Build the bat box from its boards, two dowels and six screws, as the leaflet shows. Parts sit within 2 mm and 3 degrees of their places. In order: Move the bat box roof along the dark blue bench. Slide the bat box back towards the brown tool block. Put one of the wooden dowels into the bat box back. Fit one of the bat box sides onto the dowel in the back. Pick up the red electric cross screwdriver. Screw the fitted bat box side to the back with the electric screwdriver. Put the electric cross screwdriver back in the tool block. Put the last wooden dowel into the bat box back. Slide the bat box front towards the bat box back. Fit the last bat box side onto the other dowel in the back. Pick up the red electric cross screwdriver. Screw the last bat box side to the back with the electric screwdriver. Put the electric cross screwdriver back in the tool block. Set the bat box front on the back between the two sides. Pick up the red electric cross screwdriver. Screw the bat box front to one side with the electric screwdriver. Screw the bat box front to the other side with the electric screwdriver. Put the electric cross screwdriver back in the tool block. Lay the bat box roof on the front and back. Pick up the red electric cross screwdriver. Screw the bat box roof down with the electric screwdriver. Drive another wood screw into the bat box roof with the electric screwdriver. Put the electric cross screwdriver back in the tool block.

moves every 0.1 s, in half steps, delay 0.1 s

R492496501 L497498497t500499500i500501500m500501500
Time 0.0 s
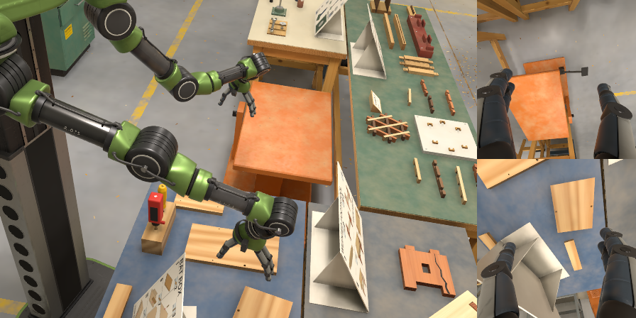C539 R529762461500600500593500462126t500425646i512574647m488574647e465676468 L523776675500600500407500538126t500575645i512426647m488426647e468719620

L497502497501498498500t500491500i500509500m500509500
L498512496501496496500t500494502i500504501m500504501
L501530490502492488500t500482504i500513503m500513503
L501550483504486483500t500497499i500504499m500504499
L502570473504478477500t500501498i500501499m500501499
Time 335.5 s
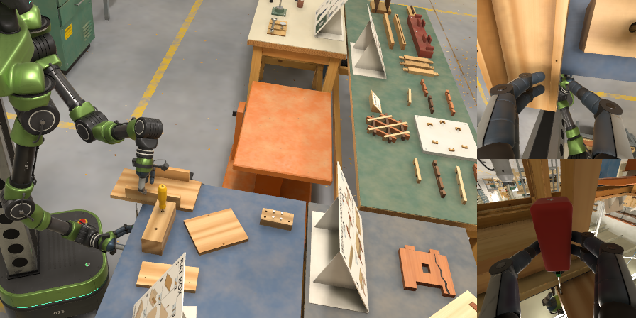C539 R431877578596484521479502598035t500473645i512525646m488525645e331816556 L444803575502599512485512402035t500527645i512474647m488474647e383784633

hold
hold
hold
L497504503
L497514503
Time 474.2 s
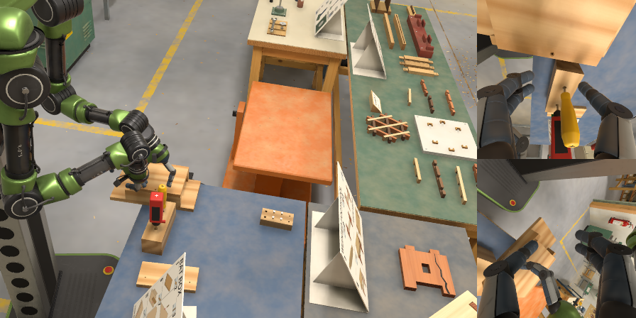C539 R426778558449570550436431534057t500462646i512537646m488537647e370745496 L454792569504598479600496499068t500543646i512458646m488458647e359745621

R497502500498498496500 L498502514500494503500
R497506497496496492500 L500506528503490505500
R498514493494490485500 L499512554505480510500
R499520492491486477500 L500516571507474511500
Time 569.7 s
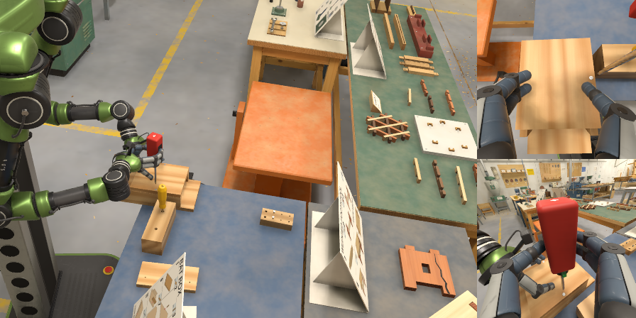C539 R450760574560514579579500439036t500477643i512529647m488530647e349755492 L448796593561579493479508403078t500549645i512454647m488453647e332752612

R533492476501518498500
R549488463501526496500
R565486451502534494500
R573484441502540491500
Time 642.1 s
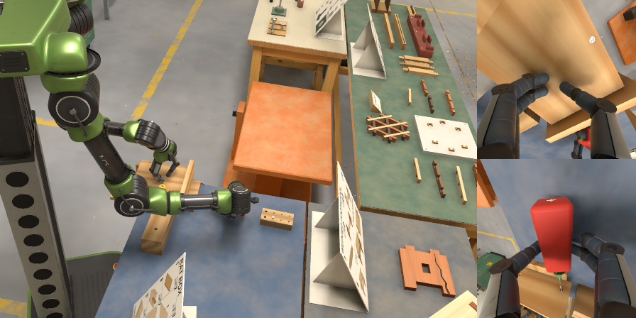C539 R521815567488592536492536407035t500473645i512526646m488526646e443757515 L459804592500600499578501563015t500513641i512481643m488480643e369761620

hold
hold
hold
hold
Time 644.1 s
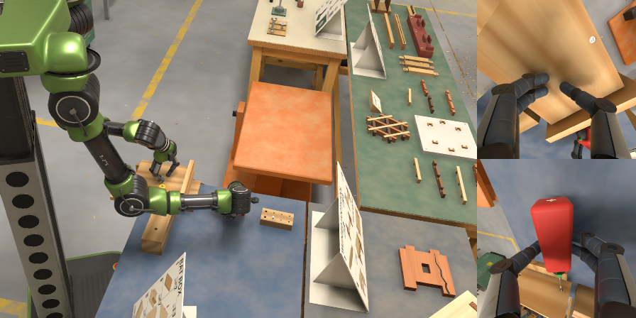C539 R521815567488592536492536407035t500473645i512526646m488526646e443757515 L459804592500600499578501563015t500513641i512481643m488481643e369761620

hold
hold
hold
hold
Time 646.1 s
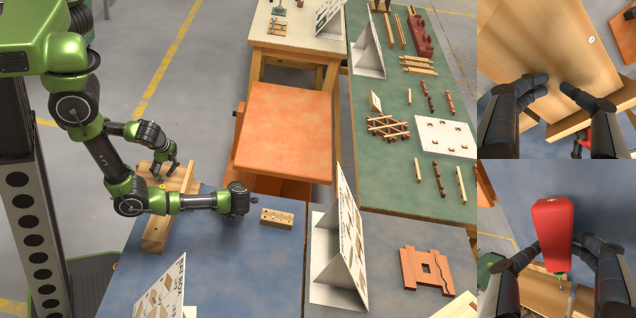C539 R521815567488592537492536407035t500473644i512526646m488526646e442757515 L459804592499600499578501563016t500513641i512480643m488480643e370761620

R485504503
hold
hold
Rt500533484m500473490
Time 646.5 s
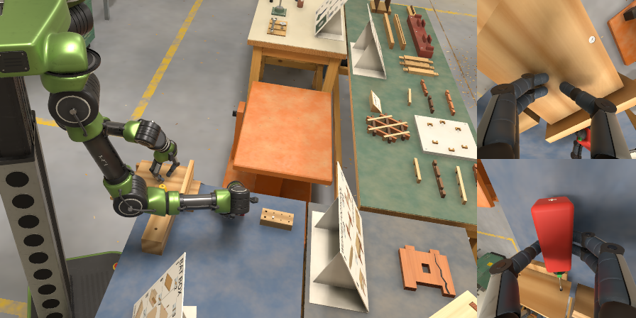C539 R520815567488592537492536407035t500474644i512526646m488526646e442757515 L459804592499600499578501563016t500513641i512480643m488480643e370761620

R485506503
hold
hold
hold
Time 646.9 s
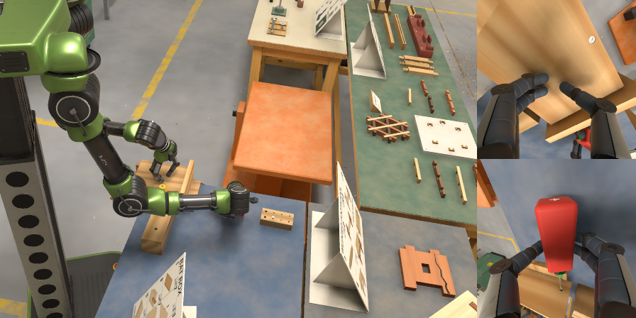C539 R520815567488592537491536407035t500476643i512528647m488528647e442757515 L459804592499600499578501563016t500513641i512480643m488480643e370761620

R485504503
hold
hold
R485506503
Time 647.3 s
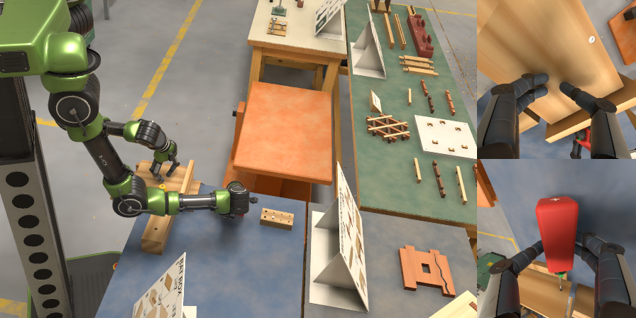C539 R520815567488592537491536407035t500476643i512528647m488528647e441757515 L459804592499600499578501563016t500513641i512480643m488480643e370761620

hold
R485506503
hold
R483504501
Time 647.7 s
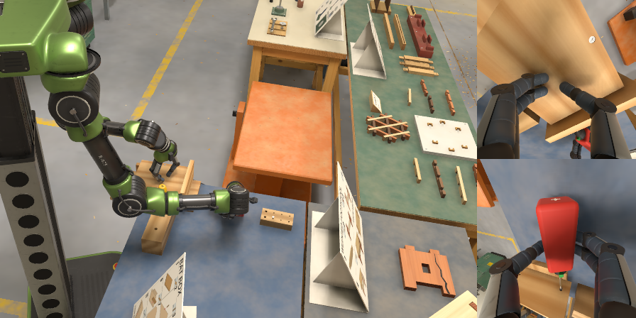C539 R520815567488592537491536407035t500476643i512529647m488528647e441757515 L459804592499600499578501563016t500513641i512480643m488480643e370761620

hold
hold
R483506504
R483506504
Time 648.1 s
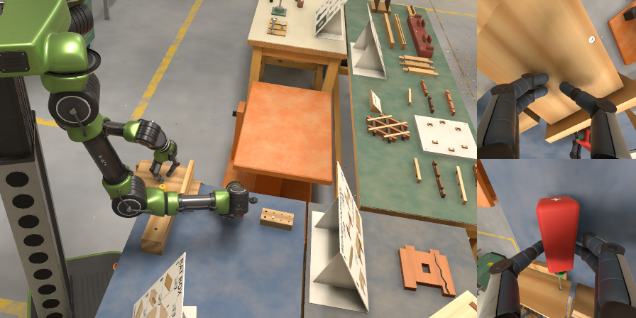C539 R520815567488592537491536407035t500477642i512529647m488528647e441757515 L459804592499600499578501563016t500513641i512480643m488480643e370761620

hold
R482506503
hold
hold
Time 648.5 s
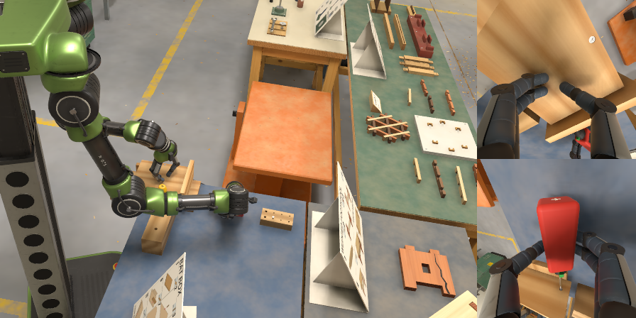C539 R519815567489592537491536407035t500477642i512529647m488529647e441758515 L459804592499600499578501563016t500513641i512480643m488480643e370761620

hold
R482506503
hold
hold
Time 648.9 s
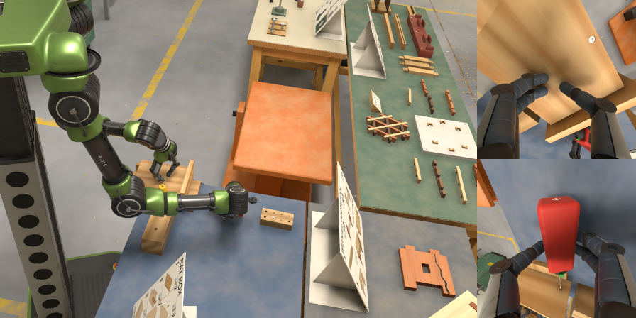C539 R519815567489592537491536407035t500477642i512529647m488529647e440758515 L459804592499600499578501563016t500513641i512480643m488480643e370761620

R482506503t500529487
hold
R482506503
hold
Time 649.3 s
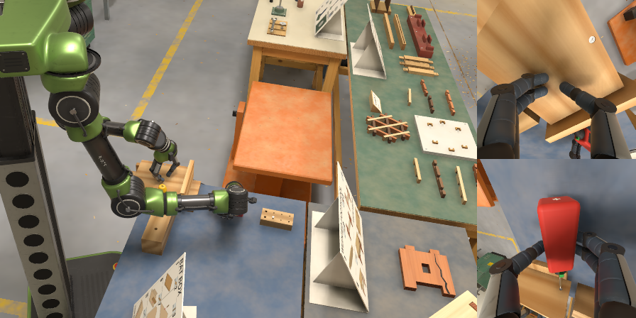C539 R519815567489592537491536407035t500477642i512529647m488529647e440758515 L459804592499600499578501562016t500513641i512480643m488480643e370761620

R482506503
hold
R482506503
hold
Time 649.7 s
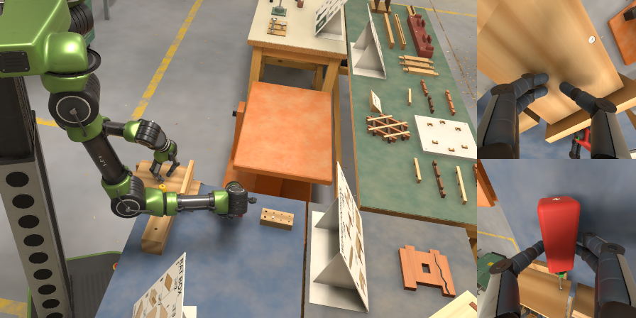C539 R519815567489592537491536407035t500477642i512529647m488529647e440758514 L459804592499600499578501562016t500513641i512480643m488480643e370761620

R480506502
hold
hold
R480508504
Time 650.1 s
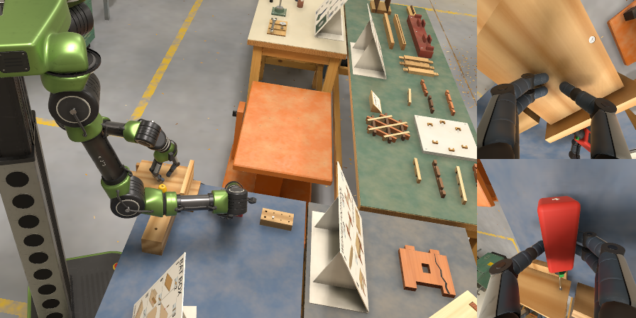C539 R519815567489592537491536407035t500477642i512529647m488529647e440758514 L459804592499600499578501562016t500513641i512480643m488480643e370761620

hold
hold
hold
R482506503
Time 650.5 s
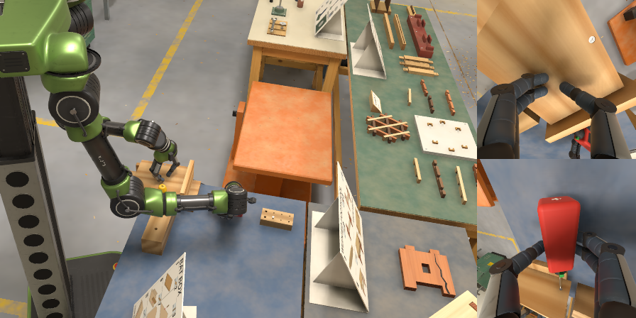C539 R519815567489592537491536407035t500477642i512529647m488529647e440758514 L459804592499600499578501562016t500513641i512480643m488480643e370761620

hold
hold
hold
hold
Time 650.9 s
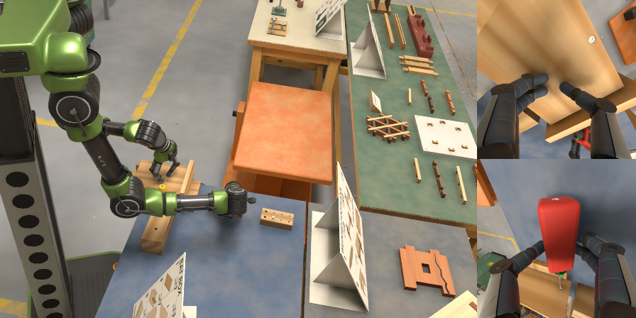C539 R518815567489592537491536407035t500477642i512529647m488529647e440758514 L459804592499600499578501562016t500513641i512480643m488480643e370761620

hold
hold
hold
hold
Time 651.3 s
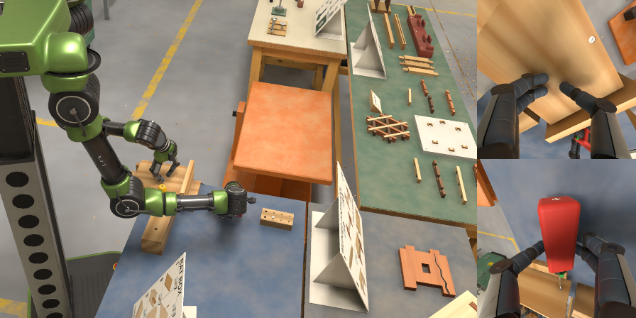C539 R518815567489592537491536407035t500477642i512529647m488529647e440758514 L459804592499600499578501562016t500513641i512480643m488480643e370761620

hold
hold
hold
hold
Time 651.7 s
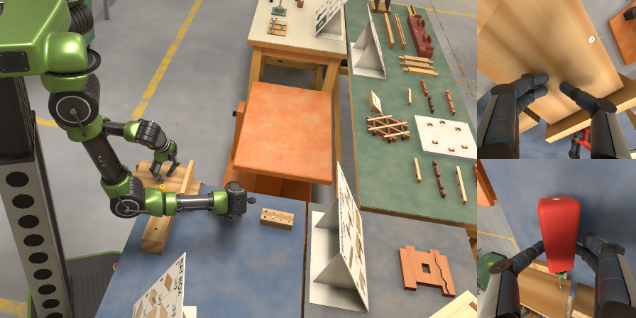C539 R518815567488592537491536407035t500477642i512529647m488529647e440758514 L459804592499600499578501562016t500513641i512480643m488480643e370761620

hold
hold
hold
hold
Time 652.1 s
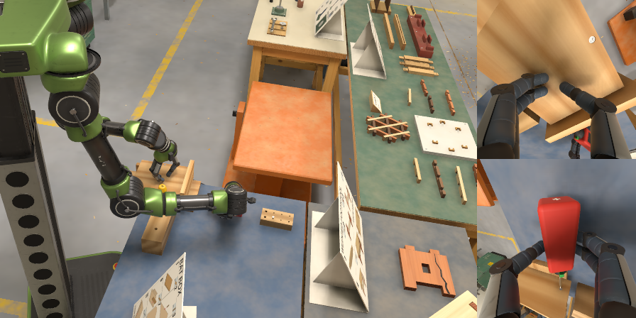C539 R518815567488592537491536407035t500477642i512529647m488529647e439758514 L459804592499600499578501562016t500513641i512480643m488480643e370761620

hold
hold
hold
hold
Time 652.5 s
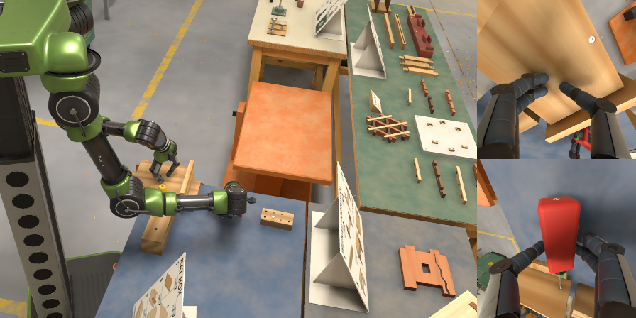C539 R518815567488592537491536407035t500477642i512529647m488529647e439758514 L459804592499600499578501562016t500513641i512480643m488480643e370761620

hold
hold
hold
hold
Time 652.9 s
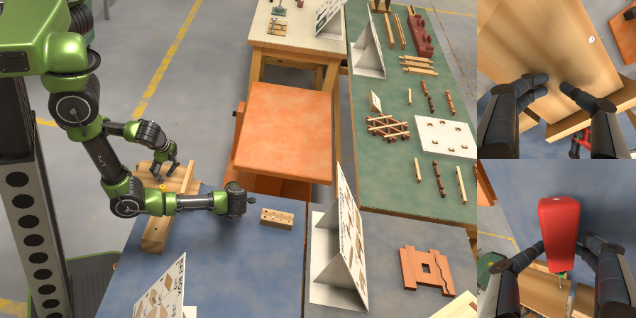C539 R518815567488592537491536407035t500477642i512529647m488529647e439758514 L459804592499600499578501562016t500513641i512480643m488480643e370761620

hold
hold
hold
hold
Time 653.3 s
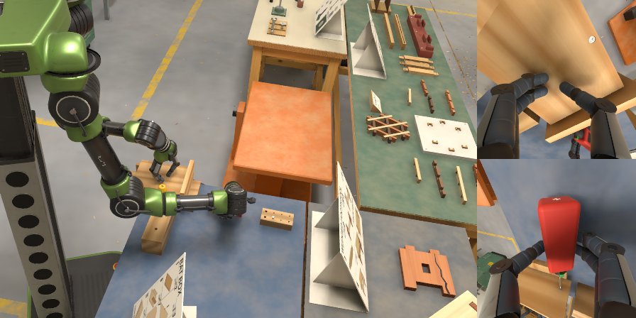C539 R518815567488592537491536407035t500477642i512529647m488529647e439758514 L459804592499600499578501562016t500513641i512480643m488480643e370761620

hold
hold
hold
hold
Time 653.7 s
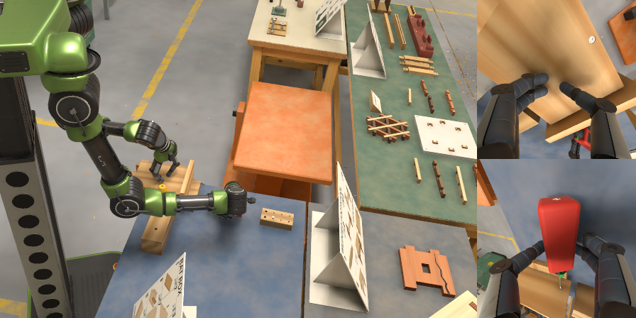C539 R518815567488592537491536407035t500477642i512529647m488529647e439758514 L459804592499600499578501562016t500513641i512480643m488480643e370761620

hold
hold
hold
R485506503
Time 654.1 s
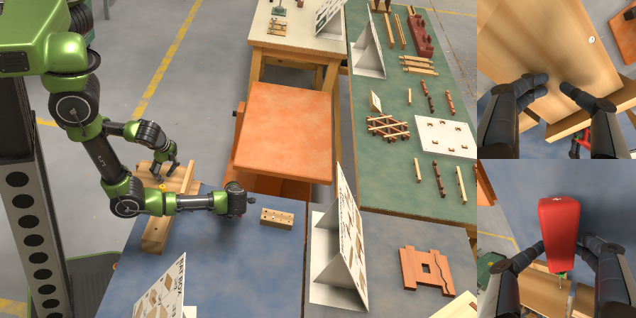C539 R518815567488592537491536407035t500477642i512529647m488529647e439758514 L459804592499600499578501562016t500513641i512480643m488480643e370761620

hold
R483506501
R482506503
hold
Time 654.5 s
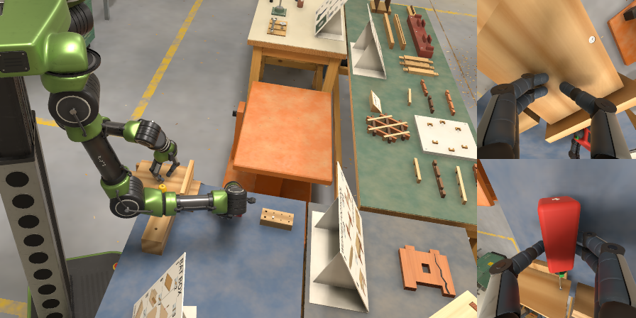C539 R518815567489592537491536407035t500477642i512529647m488529647e439758514 L459804592499600499578501562016t500513641i512480643m488480643e370761620

hold
R482506503
hold
R479506503
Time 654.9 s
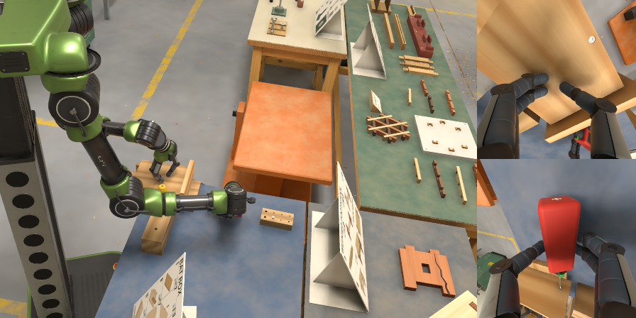C539 R518815567489592537491536407035t500477642i512529647m488529647e439758514 L459804592499600499578501562016t500513641i512480643m488480643e370761620

hold
hold
hold
hold
